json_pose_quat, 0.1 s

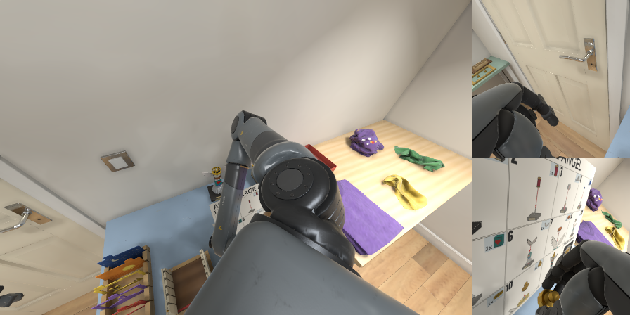R 150 -286 134, -2 -2 -100, -16 -99 2, 21, tips 17 27 123, 25 64 124, 6 64 124, -13 42 57. L 547 209 331, 11 -26 -96, -85 -52 4, 26, tips 17 -17 123, 26 -75 125, 6 -43 75, -13 -40 66. Base. Head -55 45. Camera 97 -67 802, 41 -58 -70, -82 -57 0
{"right": {"position": [0.150, -0.286, 0.134], "rotation": [0.011, 0.997, -0.078, -0.007], "gripper": 0.021, "thumb": [0.017, 0.027, 0.123], "index": [0.025, 0.064, 0.124], "middle": [0.006, 0.064, 0.124], "ring": [-0.013, 0.042, 0.057]}, "left": {"position": [0.547, 0.209, 0.331], "rotation": [0.087, 0.864, -0.483, 0.113], "gripper": 0.026, "thumb": [0.017, -0.017, 0.123], "index": [0.026, -0.075, 0.125], "middle": [0.006, -0.043, 0.075], "ring": [-0.013, -0.040, 0.066]}, "base": [0.000, 0.000, 0.000], "head": [-0.961, 0.779]}

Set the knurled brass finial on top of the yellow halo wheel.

{"right": {"position": [0.184, -0.277, 0.175], "rotation": [0.011, 0.996, -0.086, -0.006], "gripper": 0.006, "thumb": [0.018, 0.036, 0.121], "index": [0.025, 0.059, 0.123], "middle": [0.006, 0.059, 0.123], "ring": [-0.013, 0.041, 0.058]}, "left": {"rotation": [0.086, 0.864, -0.483, 0.114], "thumb": [0.016, -0.017, 0.123], "middle": [0.006, -0.044, 0.074], "ring": [-0.013, -0.041, 0.066]}}
